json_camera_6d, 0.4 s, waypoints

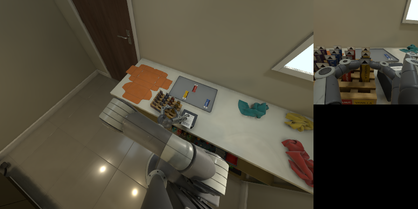R 135 34 817, 59 -69 41, 81 52 -28, 23, tips 0 -27 158, 30 114 166, 0 20 160, -30 113 166. Base. Camera 1657, 0 -50 -87
{"arm": {"position": [0.135, 0.034, 0.817], "rotation": [0.022, -0.499, -0.866, 0.806, 0.521, -0.280], "gripper": 0.023, "thumb": [0.000, -0.027, 0.158], "index": [0.030, 0.114, 0.166], "middle": [0.000, 0.020, 0.160], "ring": [-0.030, 0.113, 0.166]}, "base": [0.000, 0.000, 0.000]}

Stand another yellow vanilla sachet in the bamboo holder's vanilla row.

{"arm": {"position": [0.131, 0.036, 0.812], "rotation": [0.017, -0.502, -0.865, 0.802, 0.523, -0.288], "gripper": 0.024, "thumb": [0.000, -0.028, 0.158], "index": [0.030, 0.114, 0.166], "middle": [0.000, 0.021, 0.160], "ring": [-0.030, 0.113, 0.166]}, "base": [0.000, 0.000, 0.000]}
